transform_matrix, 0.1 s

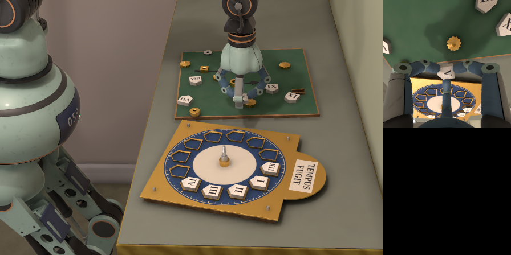R 491 -8 49, 0 1 -100, 86 -52 -1, 27, tips 0 -23 132, 19 10 132, -19 10 132. Base. Camera 597 -1147 781, -16 80 -57, 99 16 -5
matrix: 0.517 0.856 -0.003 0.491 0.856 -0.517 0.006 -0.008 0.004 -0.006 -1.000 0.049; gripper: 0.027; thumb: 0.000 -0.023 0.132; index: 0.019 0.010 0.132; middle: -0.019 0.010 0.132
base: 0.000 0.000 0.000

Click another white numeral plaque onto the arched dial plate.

matrix: 0.582 0.813 -0.011 0.468 0.813 -0.582 0.002 -0.058 -0.005 -0.010 -1.000 0.051; gripper: 0.013; thumb: 0.000 -0.016 0.129; index: 0.010 0.004 0.126; middle: -0.011 0.004 0.127
